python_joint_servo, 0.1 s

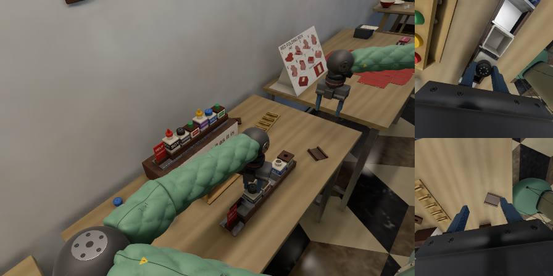R joints 107 68 -101 121 -83 90 -48, 644 -360 182, 0 0 -100, -98 -18 0, 70. L joints 103 43 -106 125 93 -78 17, 607 105 103, 0 0 -100, -90 -44 0, 34. Torso joints 534. Camera 216 522 807, 64 -42 -64, -60 -79 -9
right.servo_j([1.862, 1.186, -1.771, 2.107, -1.449, 1.571, -0.839])
right.gripper.move(0.070)
left.servo_j([1.796, 0.751, -1.852, 2.188, 1.626, -1.366, 0.298])
left.gripper.move(0.034)
torso.move(0.534)

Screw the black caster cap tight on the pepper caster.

right.servo_j([1.864, 1.186, -1.770, 2.106, -1.447, 1.573, -0.840])
left.servo_j([1.793, 0.751, -1.847, 2.186, 1.630, -1.372, -0.192])
left.gripper.move(0.030)
torso.move(0.532)
